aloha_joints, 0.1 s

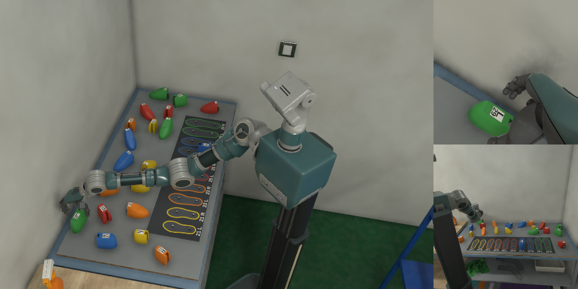R joints 34 27 12 52 -1 -58 26, 618 -536 111, 0 1 -100, 67 -74 0, 75, tips 15 1 124, 23 91 125, 6 92 126, -10 40 66, -22 39 59. Torso joints 902. Base. Camera 876 606 1519, -47 -56 -68, -80 60 7
[0.596, 0.474, 0.213, 0.909, -0.013, -1.017, 0.461, 0.78, 0.015, 0.001, 0.124, 0.023, 0.091, 0.125, 0.006, 0.092, 0.126, -0.010, 0.040, 0.066, -0.022, 0.039, 0.059, 0.902, 0.000, 0.000, 0.000]

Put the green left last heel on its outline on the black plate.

[0.588, 0.475, 0.216, 0.920, -0.010, -1.021, 0.460, 0.78, 0.015, 0.001, 0.124, 0.023, 0.092, 0.125, 0.006, 0.092, 0.126, -0.010, 0.040, 0.066, -0.021, 0.039, 0.060, 0.902, 0.000, 0.000, 0.000]
